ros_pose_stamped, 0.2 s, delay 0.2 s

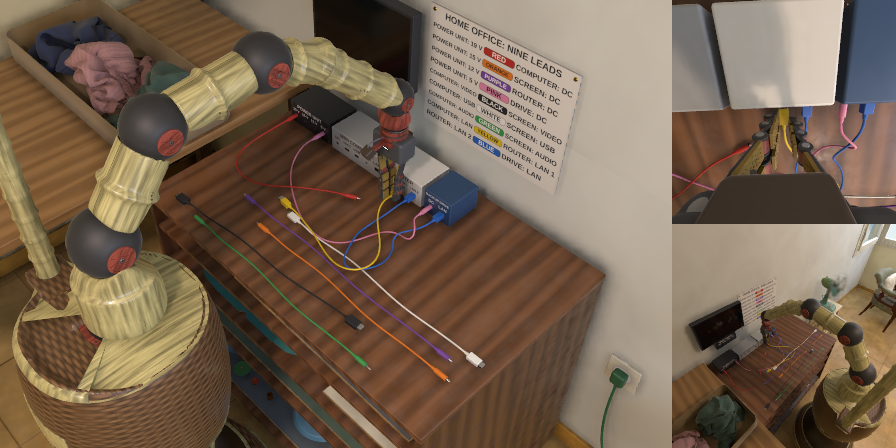R 736 -23 740, 0 -1 -100, -1 -100 1, 14. Base. Camera -301 -990 2063, 46 53 -71, 73 -68 -2
pose: {position: {x: 0.7361, y: -0.0234, z: 0.7404}, orientation: {x: 1.000, y: -0.004, z: -0.001, w: 0.003}}
gripper: {position: 0.0136}
base: {forward: 0.0000, left: 0.0000, turn_left: 0.000}

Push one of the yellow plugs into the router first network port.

pose: {position: {x: 0.7465, y: -0.0229, z: 0.7420}, orientation: {x: 1.000, y: -0.004, z: -0.001, w: 0.003}}
gripper: {position: 0.0044}
